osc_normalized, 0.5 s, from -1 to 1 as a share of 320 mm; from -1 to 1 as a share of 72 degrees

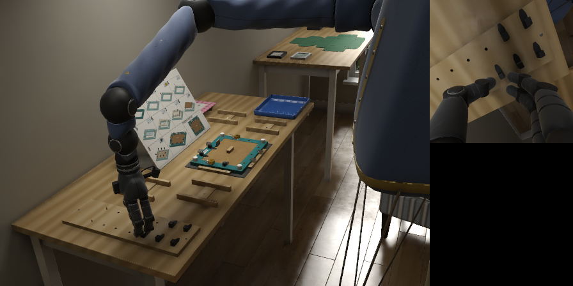R 738 127 54, -2 0 -100, -70 71 1, 21, tips 0 -23 177, 15 21 178, -15 21 178. Base. Camera 228 1042 773, 26 -87 -43, -96 -26 -6

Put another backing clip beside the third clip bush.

[0.003, 0.000, -0.028, 0.006, -0.008, 0.007, 0.72, 0.000, 0.000, 0.000, 0.000, 0.000, 0.000, 0.000, 0.000, 0.000, 0.000, 0.000, 0.000]
